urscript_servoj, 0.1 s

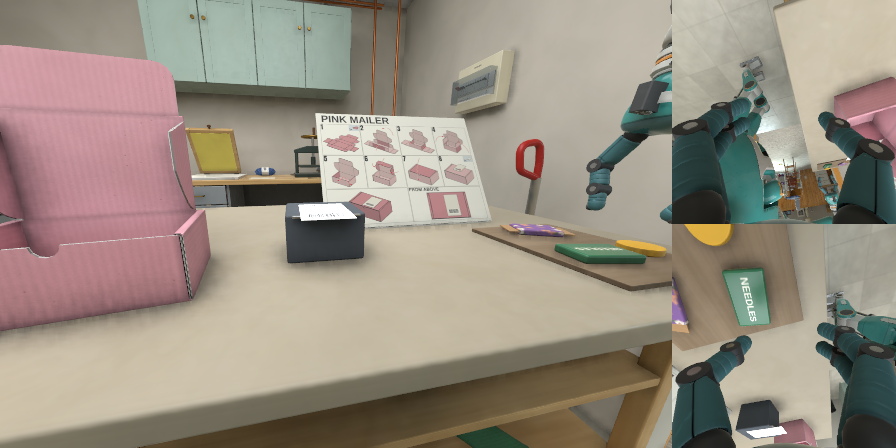R joints 79 110 -62 105 -64 80 28, 407 -449 98, 0 17 -99, -97 22 4, 73, tips 0 -46 145, 12 44 147, -12 44 147. L joints 71 130 -65 110 -38 75 -25, 321 444 139, 1 -42 -91, 94 -30 14, 77, tips 0 48 145, 12 -46 147, -12 -47 146. Torso joints 428. Base. Head -13 15. Camera 194 -21 151, 94 -21 -25, -22 -98 0
servoj([1.3772, 1.9251, -1.0846, 1.8280, -1.1238, 1.3915, 0.4891]) # right
rq_move(108) # right
set_thumb([0.000, -0.046, 0.145]) # right
set_index([0.012, 0.044, 0.147]) # right
set_middle([-0.012, 0.044, 0.147]) # right
servoj([1.2397, 2.2635, -1.1287, 1.9193, -0.6656, 1.3091, -0.4438]) # left
rq_move(100) # left
set_thumb([0.000, 0.048, 0.145]) # left
set_index([0.012, -0.046, 0.147]) # left
set_middle([-0.012, -0.047, 0.146]) # left
set_torso([0.428])
set_base([0.000, 0.000, 0.0000])
set_head([-0.2187, 0.2531])

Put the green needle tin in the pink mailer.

servoj([1.3777, 1.9270, -1.0840, 1.8316, -1.1238, 1.3908, 0.4913]) # right
rq_move(107) # right
servoj([1.2399, 2.2649, -1.1312, 1.9188, -0.6644, 1.3089, -0.4472]) # left
rq_move(99) # left
set_middle([-0.012, -0.046, 0.146]) # left
set_base([0.010, -0.019, 0.0052])
